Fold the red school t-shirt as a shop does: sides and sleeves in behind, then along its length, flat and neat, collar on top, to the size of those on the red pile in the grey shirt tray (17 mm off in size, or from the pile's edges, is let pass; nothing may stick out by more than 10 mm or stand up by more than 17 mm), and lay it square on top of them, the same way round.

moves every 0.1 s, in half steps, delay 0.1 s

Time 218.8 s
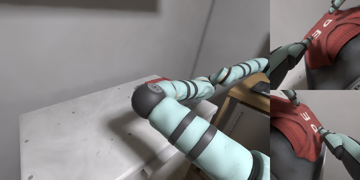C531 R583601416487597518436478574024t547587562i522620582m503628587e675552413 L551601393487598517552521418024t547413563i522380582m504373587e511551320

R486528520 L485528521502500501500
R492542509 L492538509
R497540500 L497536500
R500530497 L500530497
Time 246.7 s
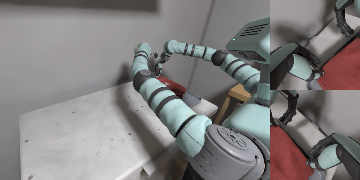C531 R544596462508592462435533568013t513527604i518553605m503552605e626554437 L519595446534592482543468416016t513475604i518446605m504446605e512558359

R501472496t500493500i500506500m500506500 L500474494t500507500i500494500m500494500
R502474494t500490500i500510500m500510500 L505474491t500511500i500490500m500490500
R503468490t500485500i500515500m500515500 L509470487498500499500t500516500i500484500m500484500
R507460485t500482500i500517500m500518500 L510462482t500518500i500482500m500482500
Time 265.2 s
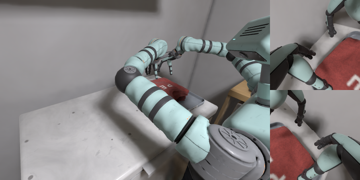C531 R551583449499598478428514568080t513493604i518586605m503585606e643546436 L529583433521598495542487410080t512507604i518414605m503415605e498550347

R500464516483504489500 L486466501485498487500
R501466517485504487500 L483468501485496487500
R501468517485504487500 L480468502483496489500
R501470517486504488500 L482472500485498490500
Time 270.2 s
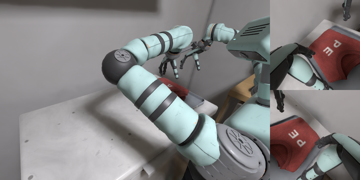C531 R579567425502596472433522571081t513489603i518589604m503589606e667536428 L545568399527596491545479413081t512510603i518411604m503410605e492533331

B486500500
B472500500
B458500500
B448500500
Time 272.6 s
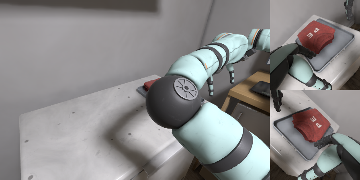C531 R604568392502596472434522572074t513495604i518579606m503584605e692537394 L569569366526596491546479414070t513501604i518419607m503417605e517535296

R484512531504506501500t500512500i500489500m500488500 L471512522502496504500t500488500i500506499m500512500
R484514531504506501500t500513500i500488500m500488500 L469514524502494504500t500488500i500509500m500512500
R483514530504506501500t500511500i500495500m500488500 L469514524502494504500t500496500i500510500m500512500
R481514531504506501500t500504500i500495500m500495500 L468512522503494503500t500497500i500511500m500505500
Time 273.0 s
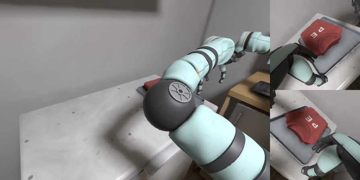C531 R600572399500597474437520575043t513511605i518565605m503568605e689538396 L563572372524597493550481415044t512486605i518429606m503432605e517537297

R481514531504504501500t500503500m500496500 L468514522503496503500t500497500i500505500m500505500
R483512533504506501500t500500499i500499500m500499500 L469514524502496504500t500500499m500501500
R484514531504506501500t500506499i500497499m500497499 L469514524502494504500t501495499i500503499m500504499
R483514530506506502500t499500500i500499500m500499500 L469512524502494504500t500499500m500501500
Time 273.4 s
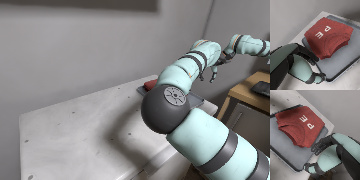C531 R596575407499597477440518578032t513517604i518561605m503561605e685540398 L555576378522597495553483417032t512483605i518438606m503439605e516541299

R481514531506506502500t500504500i500497500m500499500 L469512524502494504500t500496500i500504499m500501500
R481514531504504501500t500500501i500500501 L468514525503494503500t500492499i500506499m500502500
R484512531506506500500t500504500i500498500m500499500 L468514522503496503500t500501500i500500501m500499500
R484514531506506500500t500499500i500501500m500500501 L468514522502496504500m500499500
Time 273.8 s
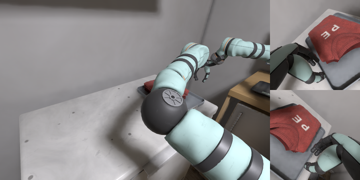C531 R592579414497598480443515580027t513520604i518559605m503560605e681543399 L548579384520598496557485419025t513479604i518442605m503440605e516544301

R481514531504506501500 L469514524502494504500i500497501m500499500
R481512531504506501500 L469512524502494504500
R484512531504504501500m500500499 L471512522503496505500
R486512525504504501500m500500499 L473512519503496503500
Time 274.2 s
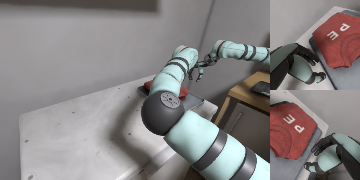C531 R588583422497598483447513584028t513519604i518560605m503560606e676545401 L541583390518598498561487421029t513481604i518440606m503440605e517547304

R489508519504504501500 L479508516502496501500
R491504513 L485504511
R495502509502502501500 L490502505503498503500
R497500503 L496500502
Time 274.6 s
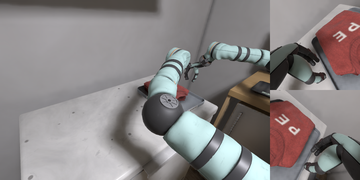C531 R585586428496599485448511585029t513519604i518560605m503560605e673547402 L536586394516599499563489423029t513482604i518440606m503440605e518550306

hold
L500496497500500500500
L501496496
R500498497502500501500 L501498496502500501500
R500506497510500506500 L501506496508500506500
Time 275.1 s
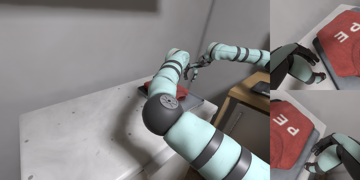C531 R584586428495599486449510585029t513519604i518560605m503560605e673547402 L535586394515599500563490423029t513482604i518440606m503440605e518550306

R500514497517500511500 L501516496514500512500
R501524498511500509500 L501526496511500509500
R501532498505500504500 L503532497
R500534497 L501534498
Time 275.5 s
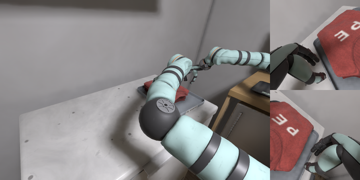C531 R584590429490599493449500586029t513519604i518560605m503560605e676549402 L535590394509599507564499423029t513482604i518440606m503440605e516552304

R498530496 L501532498
R497522495 L501524498
R497516495500502500500 L504516498
R497510492 L507508501
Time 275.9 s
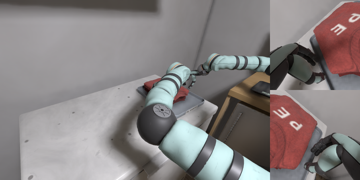C531 R584598429489599494449500586029t513519604i518560605m503560605e676553403 L535598395509599507564500423029t513482604i518440606m503440605e515557304

R494504492500502500500 L509504502
R494500492 L509500502501498498500
R492498491500502500500 L506498502
R492498491500504500500 L507498504
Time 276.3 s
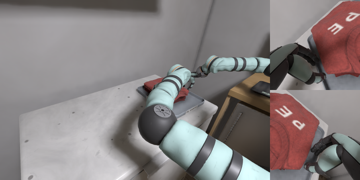C531 R582599427489599494450500587029t513519604i518560605m503560605e674553403 L537599395510599507564499423029t513482604i518440606m503440605e516557305

R492498491e482494500 L509500502500498500500
R492500491500502500500 L509500502
R492498491500502500500 L507498504
R494498492500502500500 L506498502
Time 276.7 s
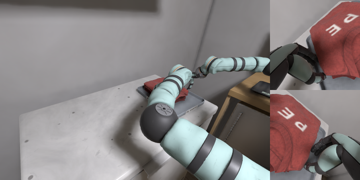C531 R581600426489599494452500588029t513519604i518560605m503560605e672552403 L538600397510599507565499424029t513482604i518440606m503440605e517557307

R494498495 L506498500
hold
hold
R506496500 L497496495
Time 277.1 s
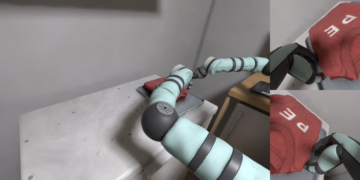C531 R579600425489599494453500588029t513519604i518560605m503560605e671552403 L539600397510599507565499424029t513482604i518440606m503440605e518557308

R510494503500498500500 L492494491
R515492507500496500500 L489492488
R518490510500496500500 L485490487500502500500
R516482509500496500500 L486482488
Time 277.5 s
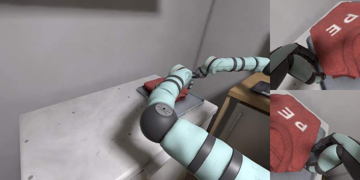C531 R581599427489599494451500587029t513519604i518560605m503560605e673552403 L538599396510599507565499424029t513482604i518440606m503440605e517557306

R513474506501496498500 L488474490500502500500
R510464503 L494464492
R504454501500498500500 L497456495
R501450498 L498452496
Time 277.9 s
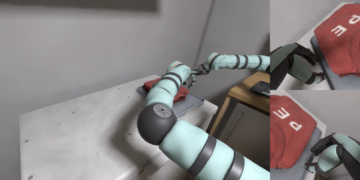C531 R584593429490599494449500586029t513519604i518560605m503560605e676550402 L535593394510599507564499423029t513482604i518440606m503440605e515554304

R501454498 L500452497
R500462497 L501460498
R500472497 L503472497
R500482497 L500484497
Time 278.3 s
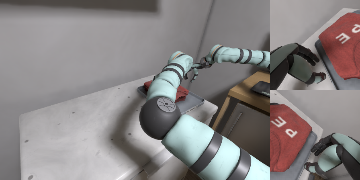C531 R584585429490599494449500586029t513519604i518560605m503560605e676547402 L535585394510599507564499423029t513482604i518440606m503440605e517550304

hold
hold
hold
R502494494t500494500i500506500m500506500 L504494495500502500500t500505500i500494499m500495500
R503490490498498499500t500488500i500512500m500512500 L506490492t500511500i500489499m500489500
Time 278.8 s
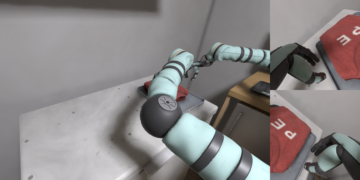C531 R584584429490599494449500586029t513519604i518560605m503560605e676546401 L535584394510599507563499423029t513482604i518440606m503440605e517549304

R503486487t500484500i500516500m500516500 L511486491497502497500t500516500i500484500m500484500
R506484484496496499500t500482500i500518500m500518500 L513484488497504495500t500518500i500482500m500482500
R507480480494494498500t500481499i500517499m500518500 L517480486497506495500t500518499i500485500m500482500
R508476478493494496500t500486499i500512499m500514500 L521476484497506495500t500514499i500489500m500486500
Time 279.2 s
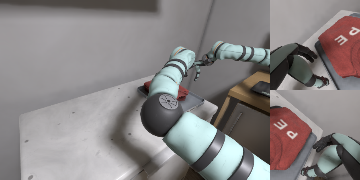C531 R585582426491599492447502585060t512504605i518576606m503576605e676545401 L537582393512599505562497421059t513496605i518424606m503424605e517548304

R507474477493494496500i500507499 L521476484497506495500i500492499
R508476475494494498500 L520476483494506495500
R508476475494494498500 L520476483494506495500
R508476478493494496500 L521476484495506493500
